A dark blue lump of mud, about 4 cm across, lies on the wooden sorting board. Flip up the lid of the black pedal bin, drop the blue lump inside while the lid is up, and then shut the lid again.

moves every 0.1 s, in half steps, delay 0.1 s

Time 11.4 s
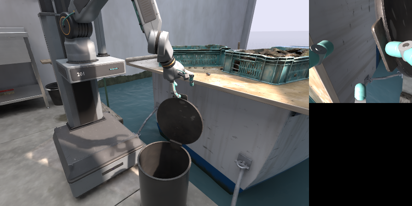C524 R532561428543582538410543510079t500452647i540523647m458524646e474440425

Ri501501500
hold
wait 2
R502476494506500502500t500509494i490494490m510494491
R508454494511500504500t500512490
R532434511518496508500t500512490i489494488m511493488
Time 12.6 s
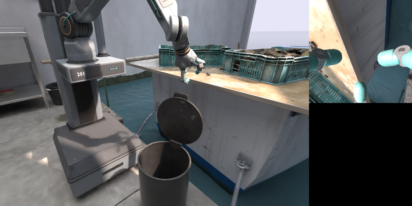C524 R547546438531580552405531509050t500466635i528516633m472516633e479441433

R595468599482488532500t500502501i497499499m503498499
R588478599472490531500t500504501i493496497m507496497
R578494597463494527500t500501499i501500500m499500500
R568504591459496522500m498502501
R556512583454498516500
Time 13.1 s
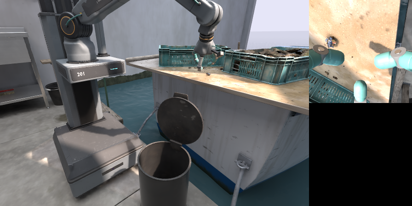C524 R565542459507592539400508498043t500469634i525514631m475514632e492453452

R546516573454500511500
R537516564456502506500m499500500
R528516554461502503500
R519512543468500501500
R512510532475500500500
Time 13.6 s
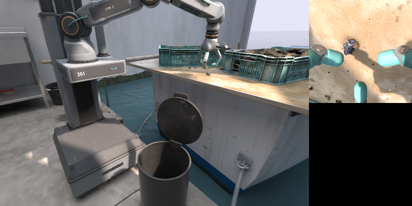C524 R574546472500600509400500497048t500468633i528516632m472516633e497464469

R508506520
hold
hold
hold
hold
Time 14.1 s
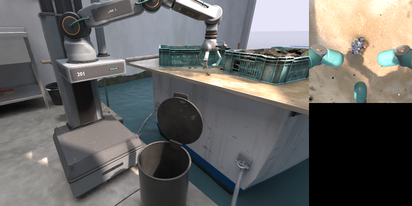C524 R575547475500600500400500497048t500468633i528516632m472516633e498466473

hold
R496498499
hold
R496498499
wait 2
R506516494
R513534488
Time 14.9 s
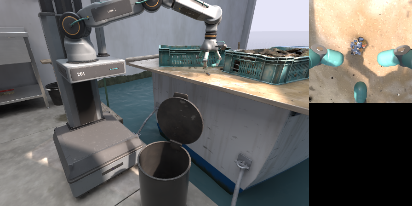C524 R575547475500600501400500497048t500468633i528516632m472516633e498466472

R513550488
R509552493
R503546497498500499500
R501536498
R498520499
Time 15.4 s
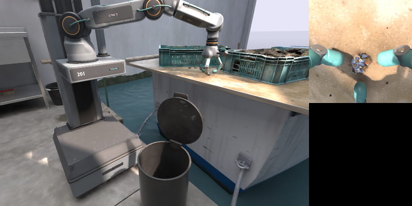C524 R577557473500600500400500497048t500468633i528516632m472516633e500476472

R498508499500500500500
R498506499
Rm500500501
hold
Ri500500501
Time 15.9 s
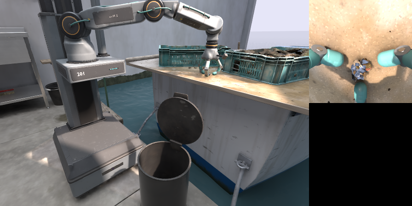C524 R577558473500600500400500497048t500468632i528516632m472516632e500477472

R498504499t500511500i490494501m510494501
R498500499
R498498499t500510500i490494500m510494500
Rt500500499i499500500m501500500
Rt500501499i498499498m502499498
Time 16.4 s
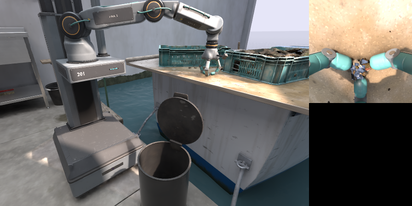C524 R577558473500600500400500497027t500479632i519511632m481511632e500477472

Ri497499498m503499498
Rt500503499m503498498
Ri497498499m503498499
Ri497498499m503498499
hold
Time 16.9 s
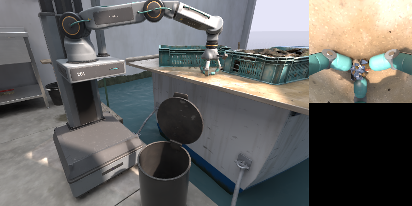C524 R577559473500600500400500497025t500479631i518510631m482510631e500477472

hold
Rt500502499
hold
R497496501
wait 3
R498482499504500499500
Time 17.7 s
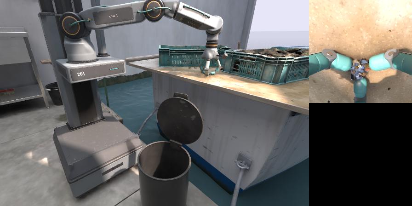C524 R577558474500600500400500497025t500480631i518510632m482510632e500476472

R499468497511500500500
R499456496519500500500
R499456496527498501500
R499456497527498501500
R497460497525498500500
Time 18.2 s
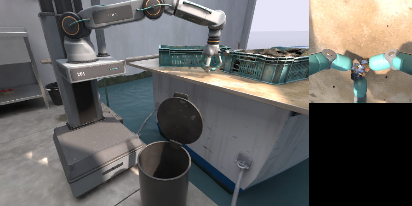C524 R577551473499599513400500496025t500480631i518510632m482510632e500474467

R498472499517500500500
hold
R498494499
hold
hold
R488492479508500503500
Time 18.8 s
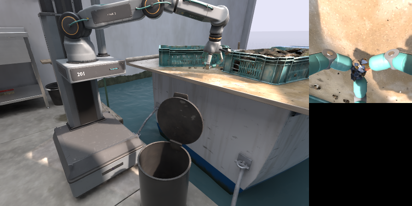C524 R577548473500598520400500496025t500480631i518510632m482510632e500473465

R475486455516502503500
R459482424526504505500
R447480403533506503500
R437486389535508502500m504499498
R430492380536510500500
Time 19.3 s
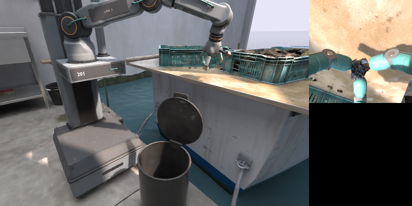C524 R569545459498593537400498499025t500480631i518510632m482510632e496466451

R424502378533510497500
R421508379530512493500
R418518382525514490500
R417524386519516488500
R416536388515516486500
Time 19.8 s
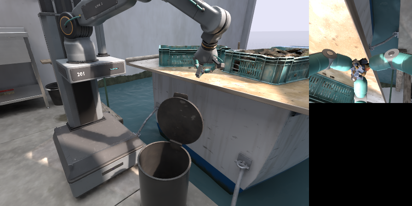C524 R554547434507583556400502508025t500480631i518510632m482510631e487459430

R416544394512518485500
R416558401507518486500
R418568408505520485500
R421580415503520486500
R425590425501522485500
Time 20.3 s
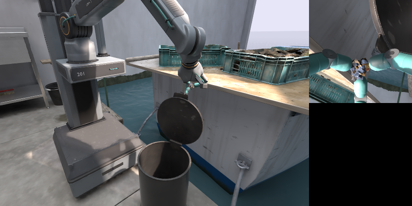C524 R537560413523577559403512522025t500480631i518510632m482510631e476459413

R429600437498522487500
R436610448496522486500
R442618459495522490500
R448624467494524492500
R450628472494524494500
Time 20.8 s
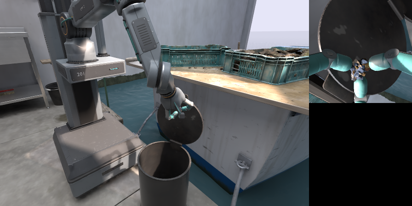C524 R525583402539575553410521537025t500480631i518510632m482510631e470471401

R454630475492524493500
R455630478491526495500
R457630479491526497500t500502500i496499498m503499499
R457628479490526499500
R460626482490524499500
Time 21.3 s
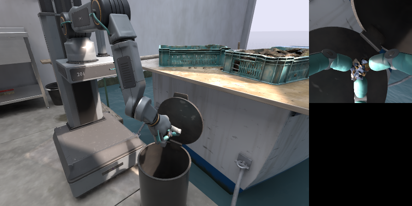C524 R516611397550576541418526552025t500480632i518510632m482511632e466490394

R467616484489522500500
R476604490489520500500m503498498
R485584495489516500500
R491564497492512499500
R496538499
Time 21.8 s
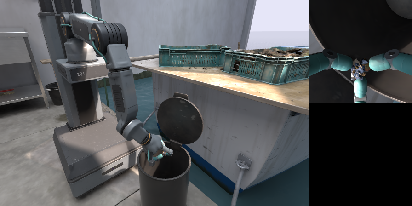C524 R511633394555578529426530560025t500480632i518511632m482510632e463508393

Rt500502499
hold
hold
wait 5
R500492500t500501499i498499499m502500499
R502488501t500499500i499500500m501500500
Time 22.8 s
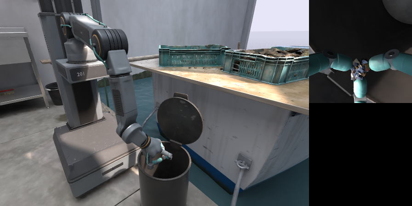C524 R511635394555579527427531561025t500480632i518511632m482510632e463510394

R502482501498498499500t500498500i502501500m498501500
R502476501t500496500i504502500m496502500
R504462501497496497500t500489501i510506501m490505501
R509444503498494495500t500487506i515508509m485508509
R519418507496492494500t500487508i512507509m488507509
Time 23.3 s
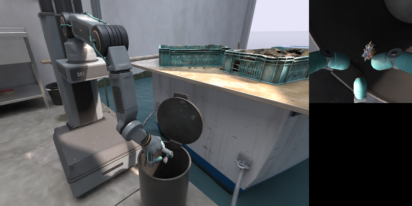C524 R512630394556578527426532559040t500472633i524514633m476514633e464504393

R526396509494490494500
R536380513489490494500t500496503
R539370516487488494500t500497503
R538366518487488495500t500499501
R534362518487488495500
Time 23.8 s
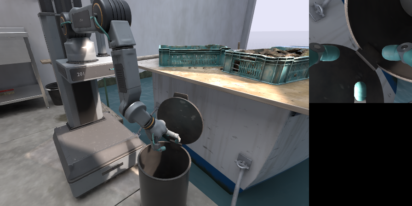C524 R518608396557578526424539551063t500461642i534520641m466519641e468480397

R529362519484486497500t500502498
R524360521484486497500t500500499
R522360527483486500500t500499500
R522362533483486500500
R527368545480484502500
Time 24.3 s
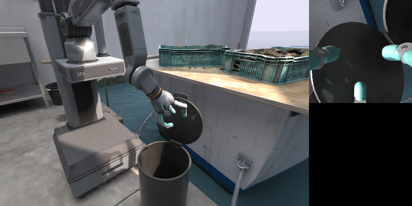C524 R524579400556580522420546539063t500461641i534520641m466519641e468452408

R531378557480482504500
R536404578483478507500
R540436592486474510500
R534476590490472511500
R526502577490472511500
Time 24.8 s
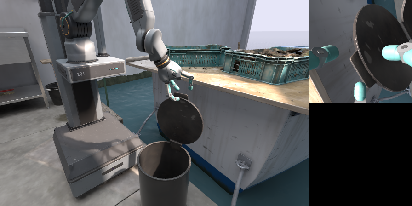C524 R531558415550585519414546520063t500460641i534520641m466519641e470435425

R514514550490476509500
R509510529492480506500
R502504511495488502500
R501500504
hold
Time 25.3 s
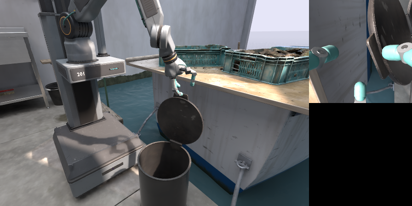C524 R534560424542588521410542505063t500460641i534520641m466519641e474436430

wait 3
R498498499
hold
hold
R496518499
R496536499500502500500
R493546491
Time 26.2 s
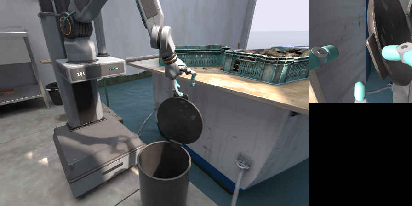C524 R534563424542588521410542505063t500460641i534520641m466519641e475438429

R488542481
R475526464502504501500
R465510448504506499500
R455500434504508499500
R450500425505508498500
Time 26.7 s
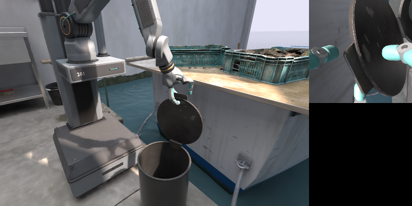C524 R529568416543588521410542508063t500460641i534520641m465519641e473442422

R445508420507508498500
R445516415508510496500
R442530412510510495500
R442540412511512493500
R442554410512512491500
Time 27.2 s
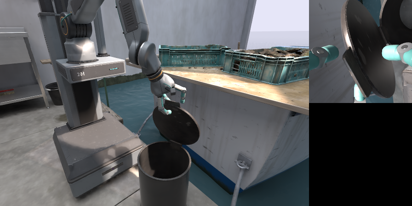C524 R518573398547585523412544517063t500460641i534520641m465519641e465448407

R442564412513514492500
R445576415516514491500
R447582420517516489500m501501500
R452590426519518488500
R456596432519518488500
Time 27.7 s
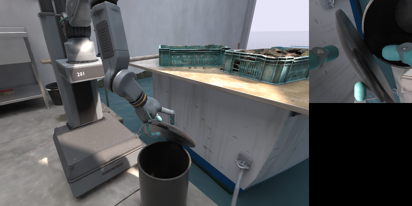C524 R507589380555579528418547532063t500460641i534520641m466520641e455467390

R460604437522518486500
R466608446524518487500m500499500
R472612454525520488500
R478610460527520488500
R483600471525518490500
